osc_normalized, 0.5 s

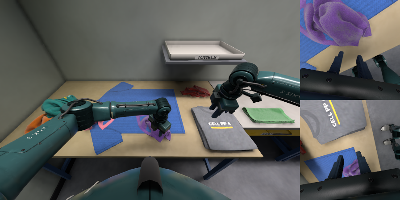R 445 -294 1062, 16 -2 -99, -98 13 -16, 34. L 438 -42 903, 4 5 -100, -72 -69 -7, 35. Base. Head 0 42. Camera 113 0 1434, 74 0 -67, 0 -100 0

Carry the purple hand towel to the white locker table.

[-0.012, -0.023, -0.433, 0.012, 0.111, -0.082, 0.38, 0.005, -0.082, -0.334, 0.000, -0.008, 0.116, 0.36, 0.000, 0.000, 0.000, 0.000, 0.000]
